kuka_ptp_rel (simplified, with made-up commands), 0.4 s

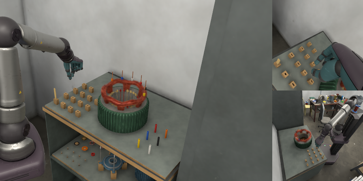R joints -51 8 -9 111 8 25 -11, 387 336 204, 1 -1 -100, 68 74 0, 4, tips 15 33 125, 16 60 126, 6 44 75, -10 40 66, -21 39 59. Torso joints 638. Base. Camera 18 -918 951, 43 72 -54, 88 -47 7

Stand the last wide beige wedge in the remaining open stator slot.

PTP_REL {A1 -24.57, A2 5.38, A3 -12.58, A4 2.06, A5 -30.90, A6 0.10, A7 52.39}
GRIP(4.9)
